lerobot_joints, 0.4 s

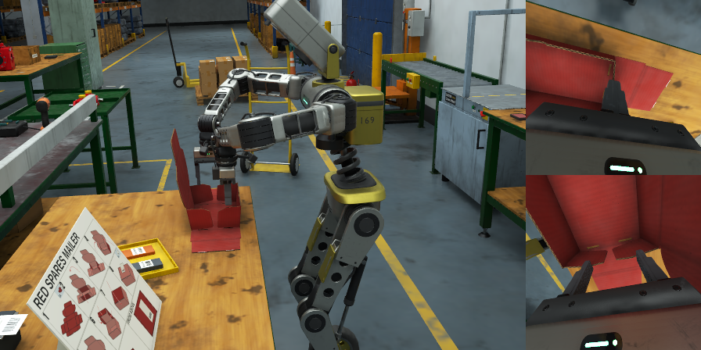R joints 96 33 -114 101 -89 68 -24, 433 -131 889, 1 0 -100, 100 1 1, 78. L joints 90 36 -105 113 84 -76 79, 379 110 899, 1 0 -100, -1 100 0, 0. Torso joints 429. Base. Camera 391 1756 1514, -7 -95 -31, -100 9 -3
{"right_j1.pos": 96.2, "right_j2.pos": 33.3, "right_j3.pos": -114.3, "right_j4.pos": 101.4, "right_j5.pos": -89.4, "right_j6.pos": 68.0, "right_j7.pos": -23.7, "right_grip.pos": 71, "left_j1.pos": 90.3, "left_j2.pos": 35.6, "left_j3.pos": -105.3, "left_j4.pos": 113.4, "left_j5.pos": 83.7, "left_j6.pos": -75.8, "left_j7.pos": 78.9, "left_grip.pos": 0, "t1.pos": 428.5, "forward.pos": 0.0, "left.pos": 0.0, "turn_left.pos": 0.0}

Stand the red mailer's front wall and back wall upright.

{"right_j1.pos": 95.1, "right_j2.pos": 33.0, "right_j3.pos": -115.0, "right_j4.pos": 101.1, "right_j5.pos": -89.7, "right_j6.pos": 67.4, "right_j7.pos": -23.6, "right_grip.pos": 66, "left_j1.pos": 93.5, "left_j2.pos": 49.2, "left_j3.pos": -107.9, "left_j4.pos": 109.6, "left_j5.pos": 87.1, "left_j6.pos": -74.7, "left_j7.pos": 60.8, "left_grip.pos": 0, "t1.pos": 423.4, "forward.pos": 0.2, "left.pos": 0.1, "turn_left.pos": 0.0}
